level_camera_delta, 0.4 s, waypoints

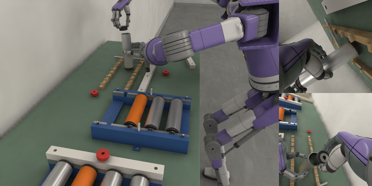R -83 316 1219, 10 99 -14, -75 -2 -66, 40, tips 15 19 124, 24 74 125, 6 75 125, -11 43 56. L -55 443 1187, -88 15 45, -47 -11 -88, 42, tips 16 -18 124, 21 -74 125, 4 -74 125, -12 -74 121. Base. Camera 1345, 0 51 86, 100 -1 0

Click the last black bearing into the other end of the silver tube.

R511509485504500501486t502520496i499489498m500489497r500500500 L500500500500500500485t498477494i500513498m500507498r500502500 B500500500
